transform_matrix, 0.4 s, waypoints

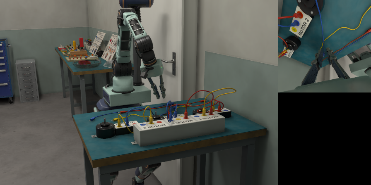R 496 65 933, -19 35 -92, -56 -80 -19, 17. Base. Camera 1827 -480 1333, -92 30 -26, 32 95 -2
matrix: 0.805 -0.564 -0.185 0.496 -0.483 -0.803 0.349 0.065 -0.346 -0.192 -0.919 0.933; gripper: 0.017
base: 0.000 0.000 0.000

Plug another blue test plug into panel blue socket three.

matrix: 0.484 -0.779 -0.398 0.449 -0.518 -0.622 0.587 0.141 -0.705 -0.077 -0.705 0.881
